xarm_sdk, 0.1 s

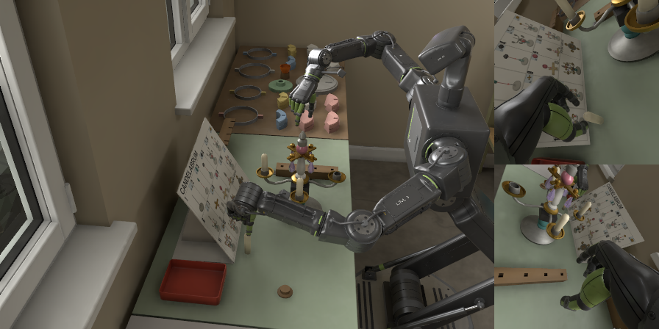R 446 -212 213, 2 6 -100, 50 86 6, 47, tips 15 5 125, 15 89 126, 7 43 74, -10 40 66, -22 39 60. L 588 271 107, 1 0 -100, -34 94 0, 19, tips 15 -23 124, 15 -70 126, 6 -44 74, -10 -40 66, -22 -39 60. Base. Camera 418 1376 1106, 12 -81 -57, -99 -14 -2
right.set_servo_cartesian([445.6, -212.1, 212.7, 176.5, -0.7, 149.7])
right.set_gripper_position(413)
right.move_thumb(15.1, 4.5, 124.7)
right.move_index(14.8, 89.2, 125.8)
right.move_middle(6.6, 43.1, 74.3)
right.move_ring(-10.0, 40.4, 66.0)
right.move_little(-21.6, 38.6, 59.8)
left.set_servo_cartesian([587.9, 271.2, 107.4, -180.0, 0.5, -160.2])
left.set_gripper_position(166)
left.move_thumb(15.0, -23.2, 124.2)
left.move_index(15.2, -70.1, 125.5)
left.move_middle(6.3, -43.7, 74.0)
left.move_ring(-9.7, -40.5, 65.8)
left.move_little(-21.5, -38.9, 59.6)
base.move(0.0, 0.0, 0.0)

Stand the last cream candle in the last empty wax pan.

right.set_servo_cartesian([445.6, -212.1, 212.6, 176.4, -0.8, 149.7])
right.set_gripper_position(416)
right.move_thumb(15.0, 4.6, 124.7)
right.move_index(14.8, 89.1, 125.8)
right.move_middle(6.6, 43.2, 74.5)
right.move_ring(-10.0, 40.4, 65.3)
right.move_little(-21.3, 38.6, 59.8)
left.set_servo_cartesian([588.1, 271.1, 89.0, -180.0, 0.4, -160.2])
left.set_gripper_position(165)
left.move_thumb(14.8, -23.1, 124.2)
left.move_index(15.1, -70.7, 125.4)
left.move_middle(6.1, -43.1, 73.7)
left.move_ring(-9.8, -40.5, 65.8)
left.move_little(-21.3, -38.8, 59.6)
base.move(-0.1, 0.0, 0.0)
